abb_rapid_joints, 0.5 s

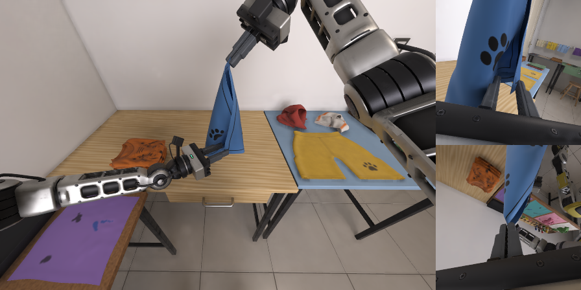R joints 94 10 -42 44 103 -111 89, 522 -36 1248, -24 67 -71, -69 -63 -35, 2. L joints 56 43 -90 106 -94 -16 154, 474 -15 994, 51 -86 0, -86 -51 0, 28. Torso joints 450. Base. Head 0 42. Camera 124 0 1330, 74 0 -67, 0 -100 0
T_ROB_R: MoveAbsJ [94.4,9.6,-41.9,43.5,102.6,-111.5,88.5], vmax, fine, tool0;
T_ROB_R: g_MoveTo 1.8;
T_ROB_L: MoveAbsJ [56.3,43.1,-89.5,105.8,-93.6,-16.0,154.1], vmax, fine, tool0;
T_ROB_L: g_MoveTo 27.5;
Set_torso [449.6];
Set_base [0.0,0.0,0.0];
Set_head [-0.1,42.0];

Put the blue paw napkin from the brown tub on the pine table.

T_ROB_R: g_MoveTo 0.0;
T_ROB_L: g_MoveTo 21.5;
Set_head [-0.2,42.0];
